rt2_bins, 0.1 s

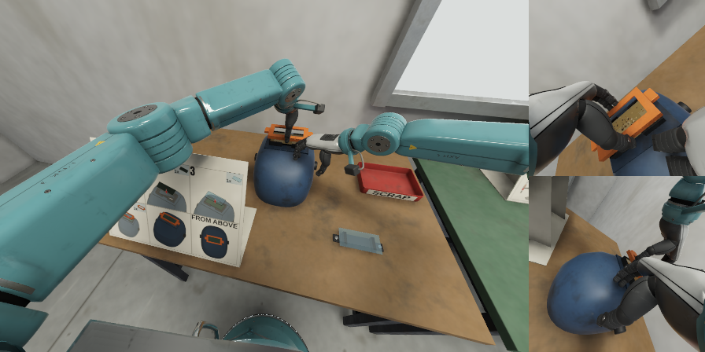R 573 -80 149, 13 15 -98, 59 78 20, 70, tips 15 5 125, 24 89 126, 6 89 126. L 678 -12 192, 2 0 -100, -100 9 -2, 64, tips 15 -7 125, 21 -86 125, 4 -86 125. Base. Camera 164 9 534, 66 8 -75, 12 -99 0

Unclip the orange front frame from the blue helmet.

0 130 129 143 127 128 125 74 128 128 128 128 128 128 128 128 128 128 140 133 128 128 128 123 128 134 130 128 124 129 127 126 129 128 128 128
